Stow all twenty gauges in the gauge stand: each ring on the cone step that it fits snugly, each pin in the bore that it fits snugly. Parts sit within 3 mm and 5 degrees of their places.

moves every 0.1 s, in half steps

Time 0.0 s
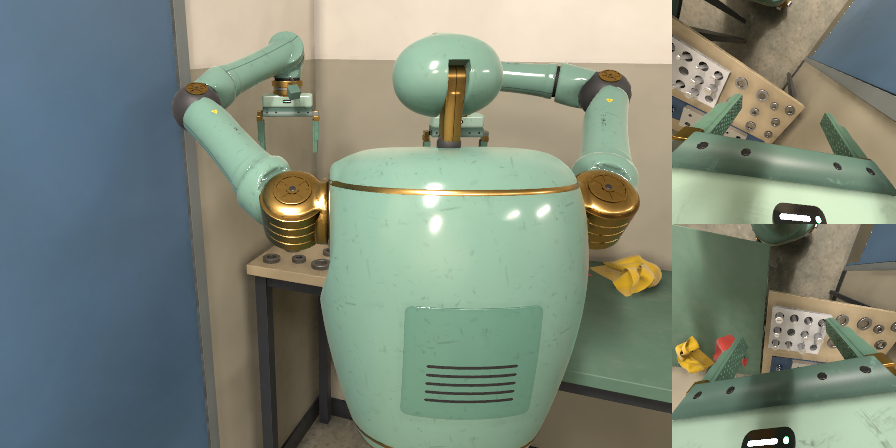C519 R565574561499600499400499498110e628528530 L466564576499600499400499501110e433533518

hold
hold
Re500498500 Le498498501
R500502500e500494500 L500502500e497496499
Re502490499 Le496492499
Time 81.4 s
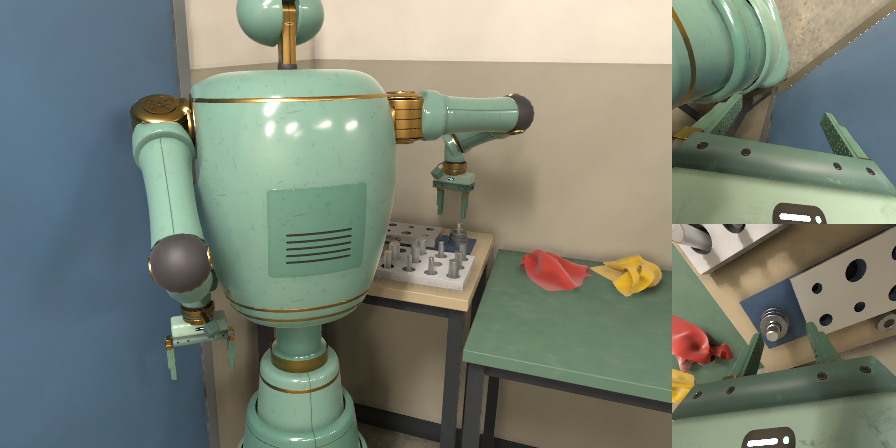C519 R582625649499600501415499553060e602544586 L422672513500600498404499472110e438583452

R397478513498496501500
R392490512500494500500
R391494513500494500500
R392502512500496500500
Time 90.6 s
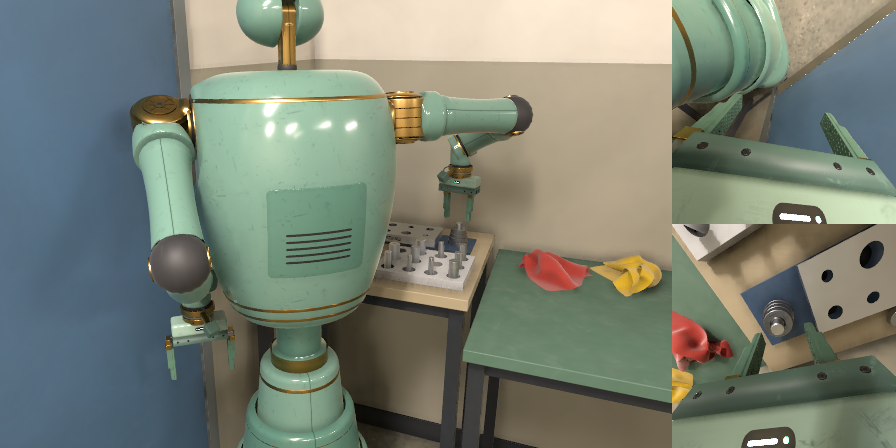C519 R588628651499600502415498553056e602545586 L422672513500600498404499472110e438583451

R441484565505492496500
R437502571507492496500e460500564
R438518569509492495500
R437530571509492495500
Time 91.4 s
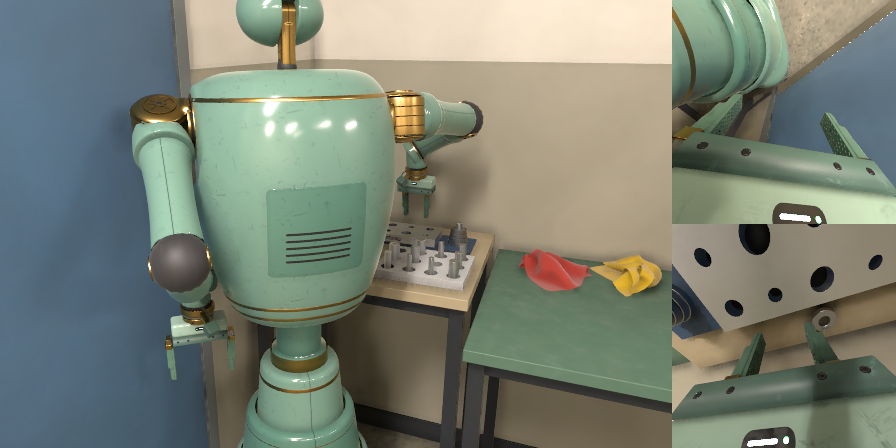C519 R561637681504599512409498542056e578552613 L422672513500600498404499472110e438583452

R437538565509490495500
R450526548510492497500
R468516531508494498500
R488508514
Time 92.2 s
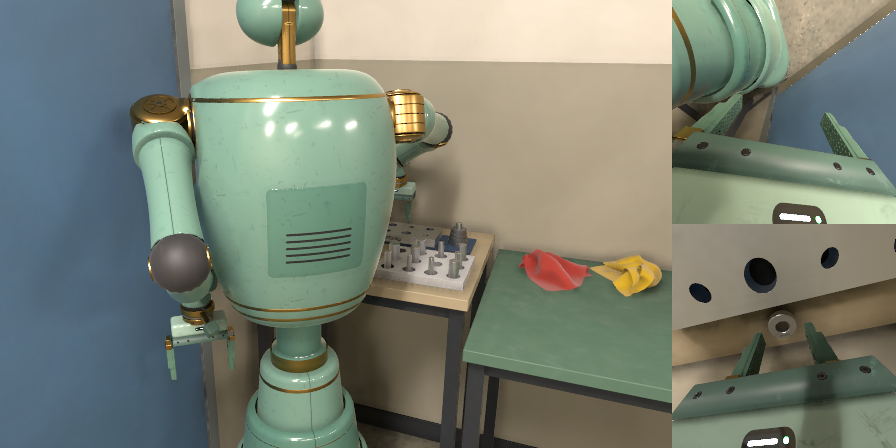C519 R550644693506598518407499536056e563559621 L422672513500600498404499472110e438583452

R499518498
R501520497
R501516497
R500510500
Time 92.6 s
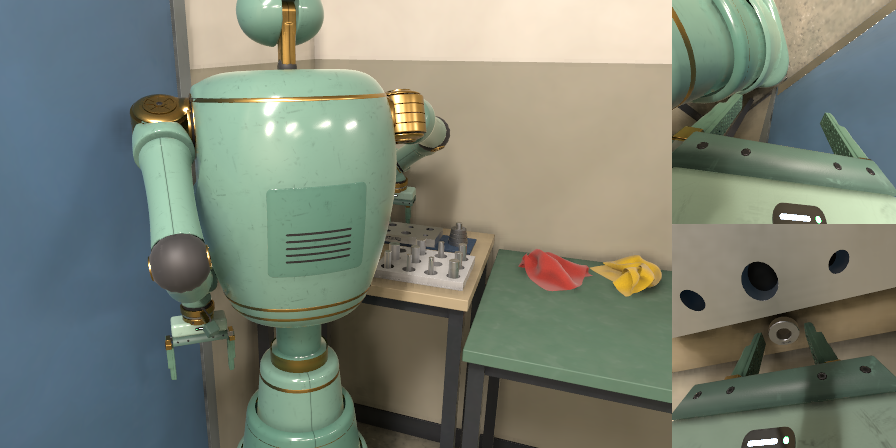C519 R550648692506598518407499536056e561561621 L422672513500600498404499472110e438583452

R500506500
hold
hold
R501498497500500500460
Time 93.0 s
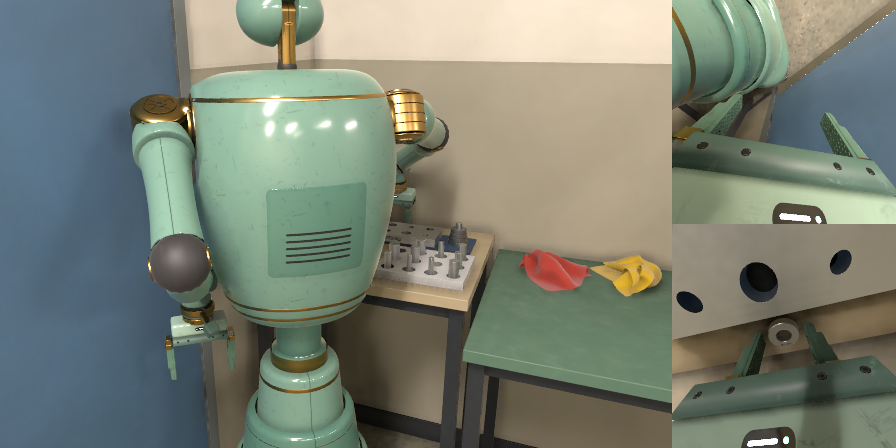C519 R550649692506598518407499536056e561562621 L422672513500600498404499472110e438583452

R501498497500500500460
R499500498500500500460
R499500498500500500490
R499500498500500500490
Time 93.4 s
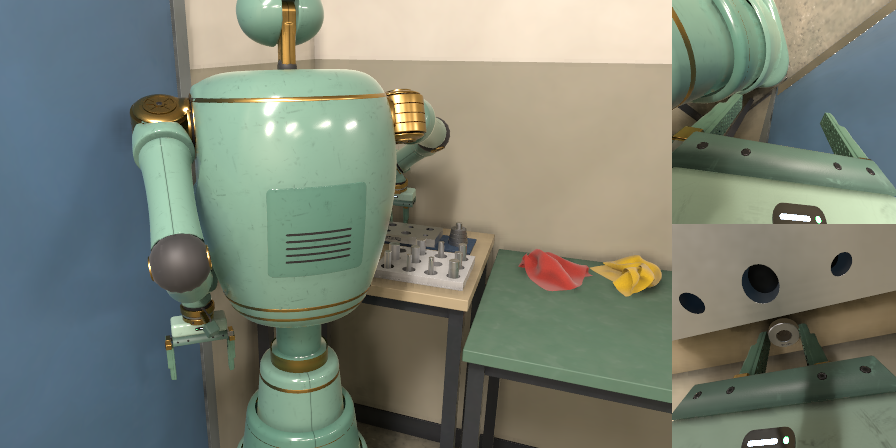C519 R550649692506598518407499536041e561562621 L422672513500600498404499472110e438583452

R500500500500500500490
hold
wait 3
R501486497
R503470495
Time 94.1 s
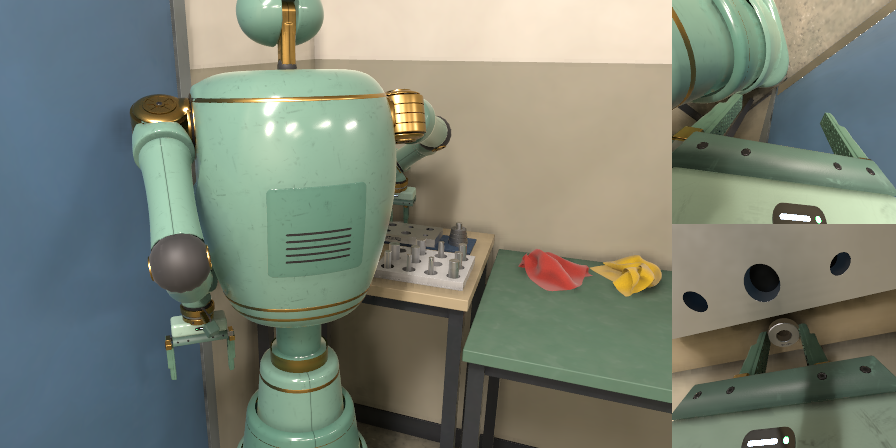C519 R551647692506598518407499536041e562561621 L422672513500600498404499472110e438583452

R512452486500502500500
R525442475
R539442458500504500500
R550448442
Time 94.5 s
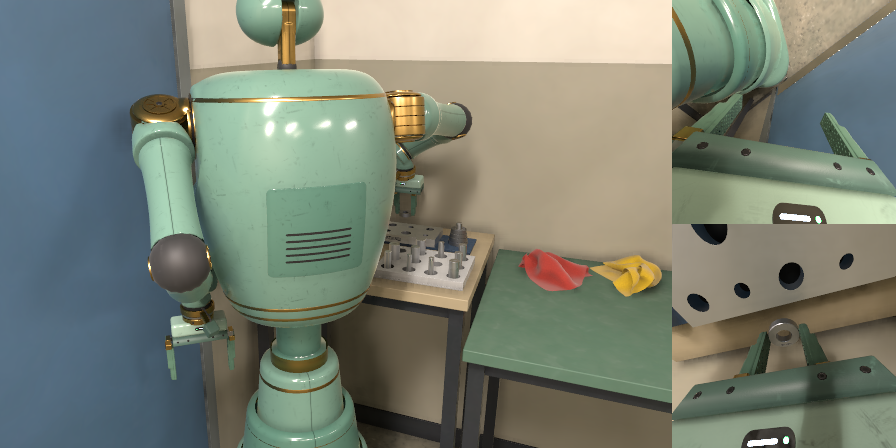C519 R557636685507598519408499538041e574553616 L422672513500600498404499472110e438583452

R561458434498504501500
R566464430498506501500
R566472426498506501500
R566476424498504501500
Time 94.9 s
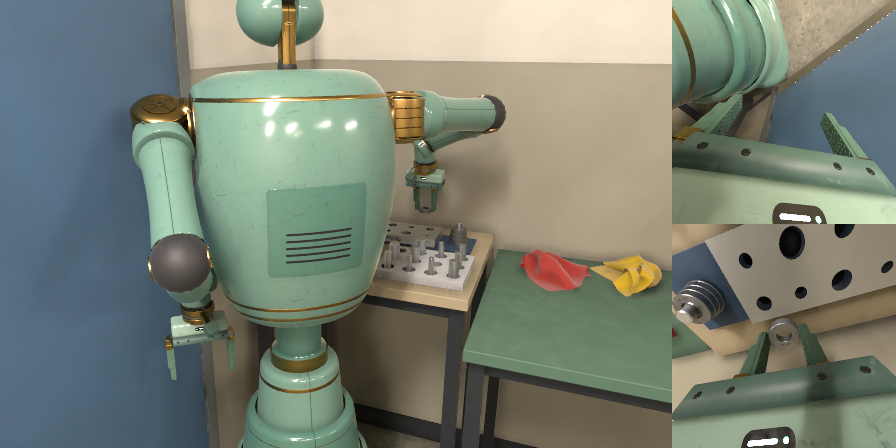C519 R571628670507598518409499541041e591546602 L422672513500600498404499472110e438583452

R566480426498504501500
R566484430500506500500
R564488433
R561494436498504501500
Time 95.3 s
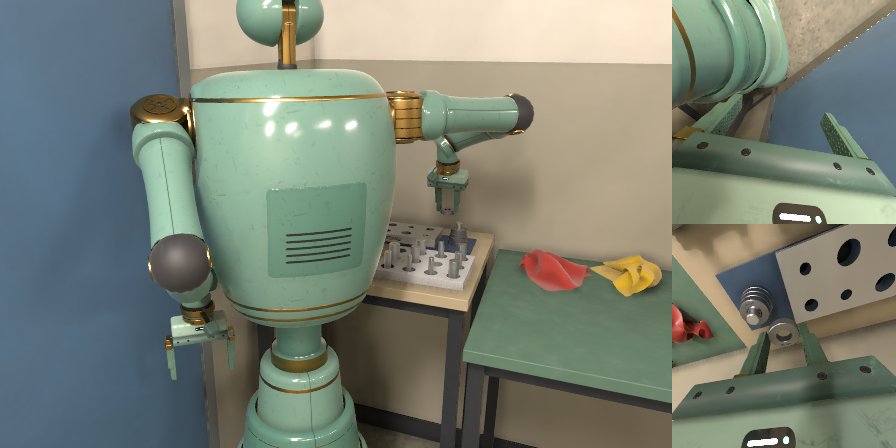C519 R585625655507598519410499544041e602544585 L422672513500600498404499472110e438583452

R548500448498504501500
R531506467
R515510482
R506512494
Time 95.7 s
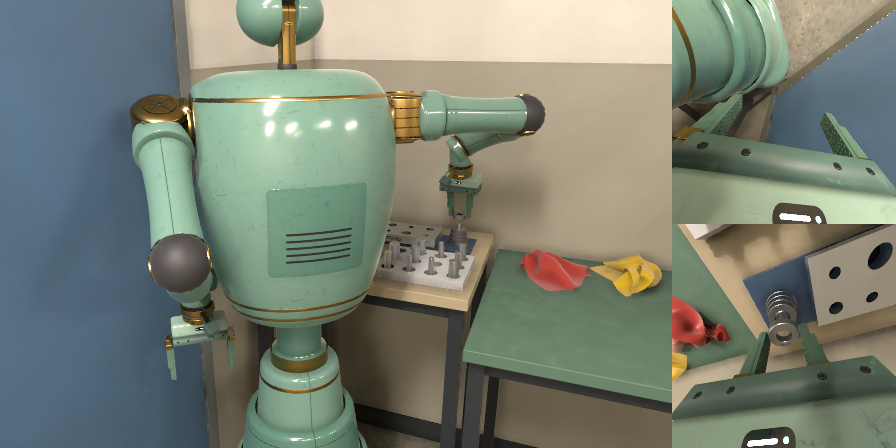C519 R591627648507598518411499545041e606544577 L422672513500600498404499472110e438583452

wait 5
R498498501
hold
hold
hold
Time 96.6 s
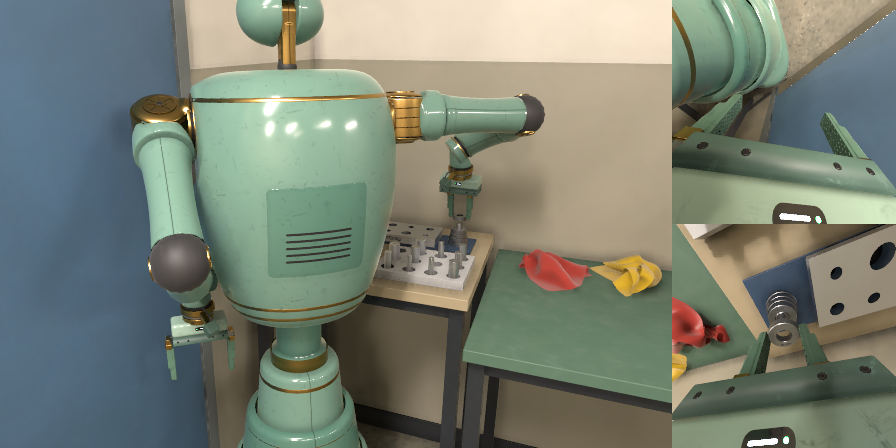C519 R591628648507598518411499545041e606544577 L422672513500600498404499472110e438583452

R497506499
R497514497
R499514496
R499512498
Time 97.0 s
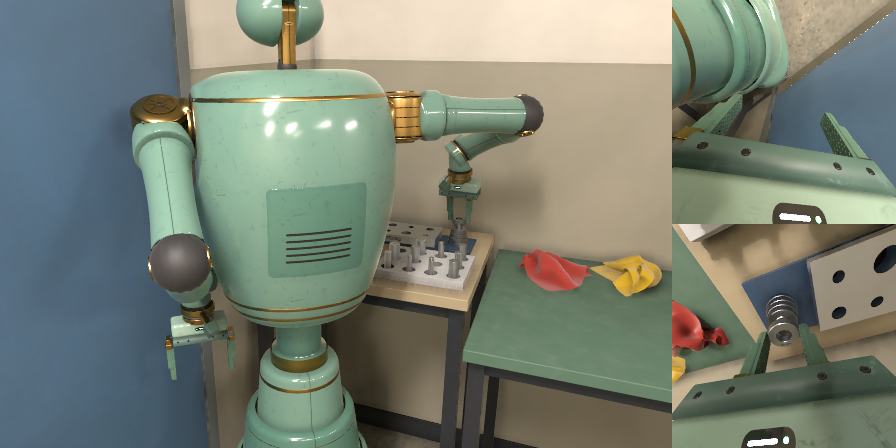C519 R590630648507598518411499545041e605544578 L422672513500600498404499472110e438583452

R500512500
R499512498
R500512500
R498512501
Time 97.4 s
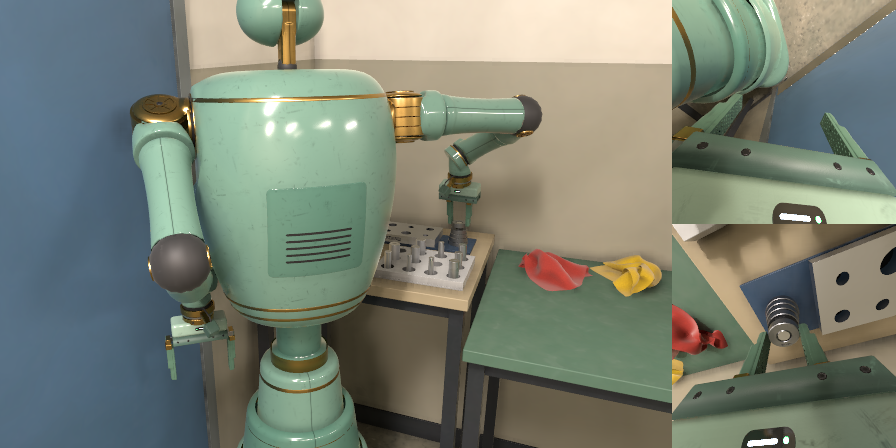C519 R591633648508598518411499545041e605544579 L422672513500600498404499472110e438583452

R497510499
R499506498
hold
hold
hold
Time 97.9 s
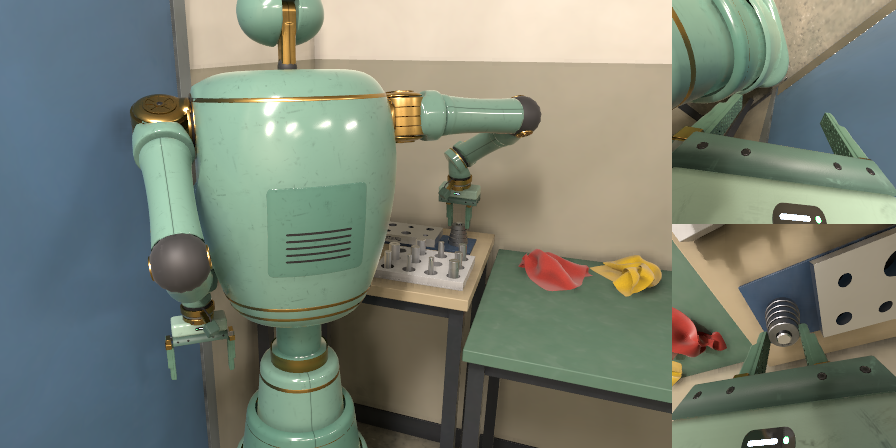C519 R591635648508598518411499545041e605545580 L422672513500600498404499472110e438583452

R500500500500500500514
R500500500500500500511
hold
hold
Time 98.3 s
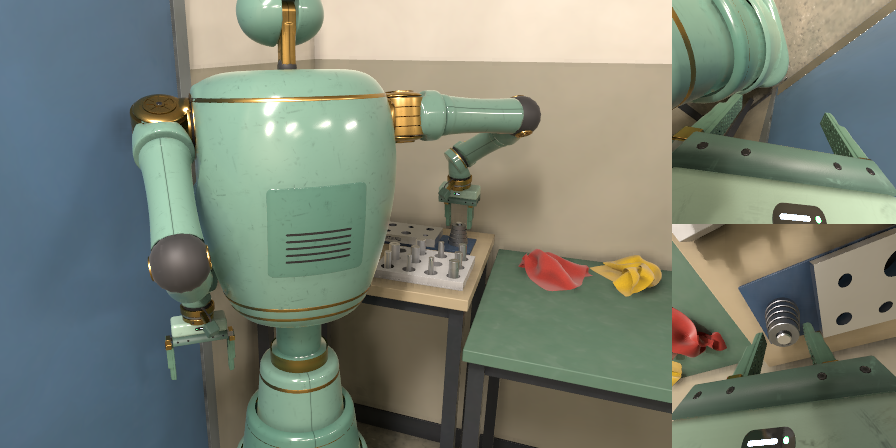C519 R590635648508598518411499545052e605545580 L422672513500600498404499472110e438583452

R497490499
R494478496
R479472482496500501500
R456474462492500502500
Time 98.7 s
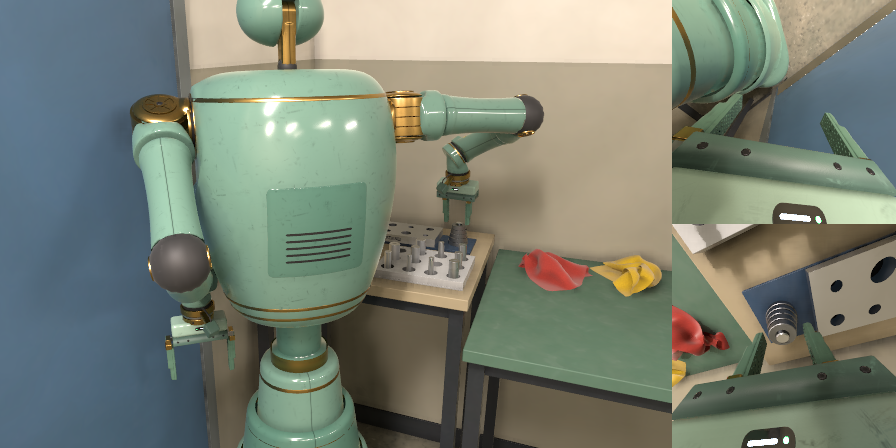C519 R587630645507598516411499545052e605544578 L422672513500600498404499472110e438583452

R438482445491500505500
R423492432489500506500
R417498426487502506490e501504491
R418504424485500507500e499506496
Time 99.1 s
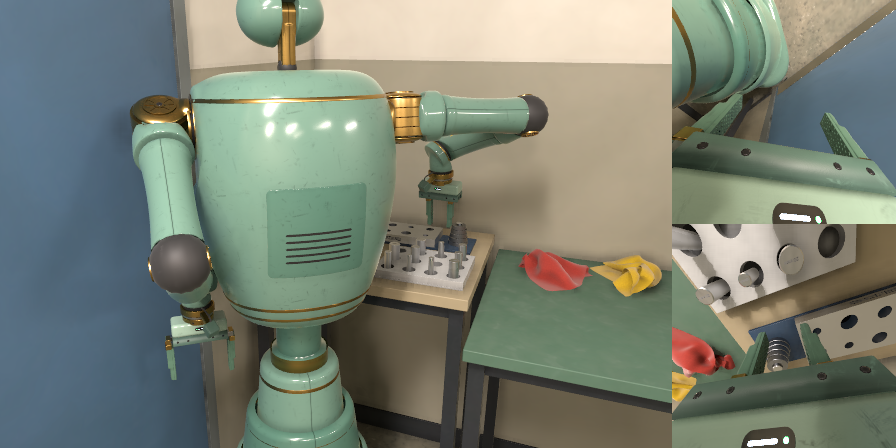C519 R571629630503600508411499546042e607544574 L422672513500600498404499472110e438583451

R425506430486500509500e497504503
R431506438488500508500e497502509
R449508454491500505500
R473506475
